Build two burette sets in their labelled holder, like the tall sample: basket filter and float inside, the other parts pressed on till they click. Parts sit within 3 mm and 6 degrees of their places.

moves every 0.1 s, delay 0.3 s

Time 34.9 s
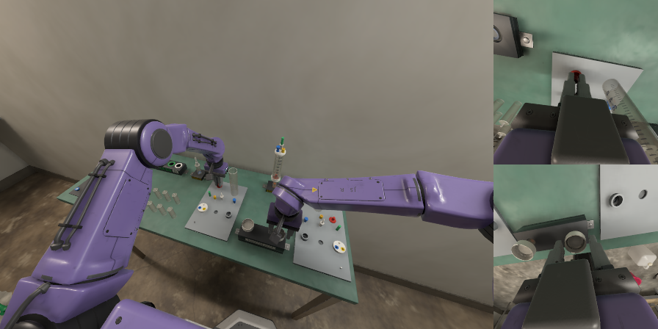C543 R525632311500600500595500469050e592543270 L464649379500600500595500469009e445543313

R566496501499498500500 L510460451
R567502507500498500500 L513475440
R566505514500498500500 L517489433
R564506521500498499500 L521497432
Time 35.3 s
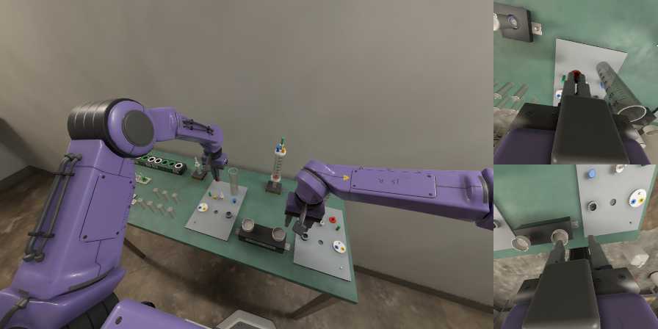C543 R541622311500600500596500471021e604541259 L465631372500600501595500469009e443527304

R561506529500498499500 L528502434
R557509536 L535504438
R552518539500498499500 L543504443
R546529537 L549504447
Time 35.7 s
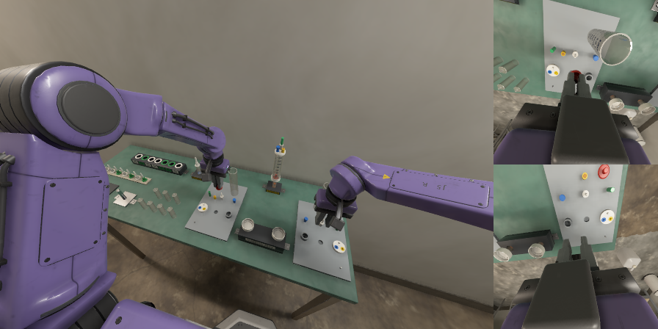C542 R563623315499600500596501474021e611544251 L471626351500600501595500469009e445516291

R537543530500498499500 L551506452
R527552522 L549508457
R516554513501498499500 L539512466
R508547507 L528515476
